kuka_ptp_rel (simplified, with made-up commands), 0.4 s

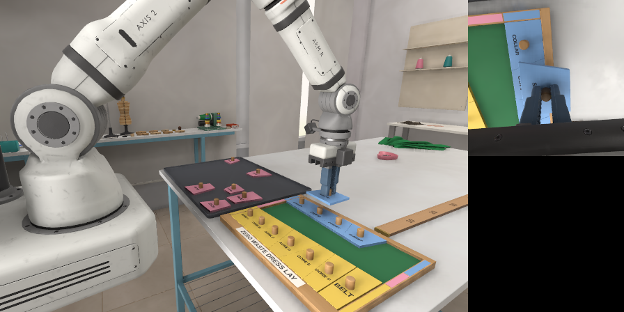R joints 15 39 101 2 40 79, 588 -141 72, 0 2 -100, 100 -9 0, 12. Torso joints 488. Base. Camera 54 -505 318, 54 80 -25, 83 -56 0

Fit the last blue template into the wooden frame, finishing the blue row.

PTP_REL {A1 9.61, A2 0.91, A3 -1.81, A4 -0.08, A5 1.04, A6 -9.53}
GRIP(0.3)
